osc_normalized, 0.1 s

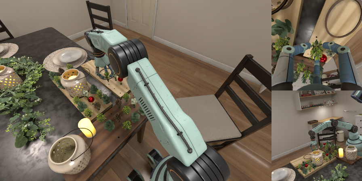R 616 -104 117, -7 -4 -100, 0 -100 4, 40, tips 0 -27 146, 23 14 146, -25 15 146. Base. Head -42 50. Camera 35 158 676, 48 -43 -76, -67 -74 0

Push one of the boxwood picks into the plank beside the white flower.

[0.002, 0.002, -0.023, 0.000, 0.000, 0.000, 0.65, 0.000, 0.000, 0.000, 0.000, 0.000, 0.000, 0.000, 0.000, 0.000, 0.000, 0.000, 0.000, 0.000, 0.000]
